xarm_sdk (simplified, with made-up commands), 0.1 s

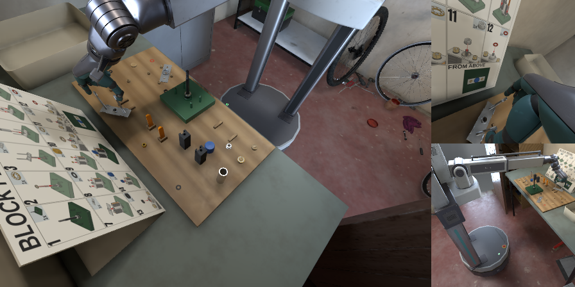R 821 -282 894, -6 6 -100, 38 -92 -7, 46, tips 15 5 122, 16 96 121, 6 36 87, -9 31 78, -18 32 70. Base. Camera 989 154 1325, -46 -21 -86, -57 82 11
arm.set_servo_cartesian([821.0, -282.0, 894.3, -175.7, 1.8, 22.4])
arm.set_gripper_position(416)
arm.move_thumb(15.3, 5.4, 121.7)
arm.move_index(15.5, 95.7, 120.7)
arm.move_middle(5.9, 36.1, 87.0)
arm.move_ring(-8.6, 31.2, 78.3)
arm.move_little(-18.3, 31.9, 70.0)
base.move(0.0, 0.0, 0.0)

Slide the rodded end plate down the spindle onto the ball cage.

arm.set_gripper_position(390)
arm.move_thumb(15.3, 8.2, 121.7)
arm.move_index(15.5, 95.1, 120.9)
arm.move_middle(5.6, 36.3, 86.6)
arm.move_ring(-8.6, 31.2, 78.1)
arm.move_little(-17.9, 32.2, 70.4)
